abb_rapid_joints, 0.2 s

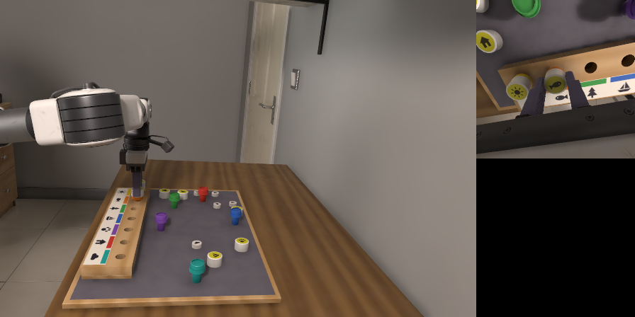R joints 46 103 -92 122 -81 82 -90, 634 107 71, 1 0 -100, -25 -97 0, 32. Torso joints 601. Base. Camera 478 -851 459, 41 87 -28, 91 -41 9
MoveAbsJ [46.2,102.6,-91.6,122.5,-80.7,81.9,-90.3], vmax, fine, tool0;
g_MoveTo 31.9;
Set_torso [601.5];
Set_base [0.0,0.0,0.0];

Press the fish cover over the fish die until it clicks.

MoveAbsJ [46.5,102.9,-90.9,122.5,-79.9,82.3,-90.4], vmax, fine, tool0;
g_MoveTo 0.0;
Set_base [-0.1,0.0,0.0];
